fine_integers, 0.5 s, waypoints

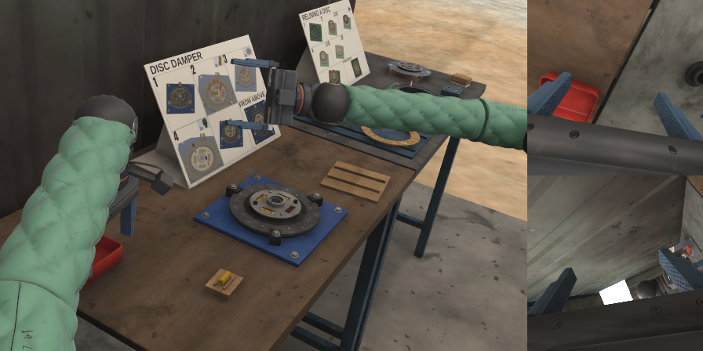R 755 -486 290, 83 55 9, -13 35 -93, 110. L 806 -102 145, 0 0 -100, 0 100 0, 110. Camera 406 534 707, 22 -85 -48, -94 -32 12
75481,-48636,29040,-11661,9410,-4918,11000,80566,-10212,14508,6,-31397,-36,11000

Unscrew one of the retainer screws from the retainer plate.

70571,-43738,25043,-17098,5764,-4068,11000,80456,-10158,14466,-6,-31393,-41,11000
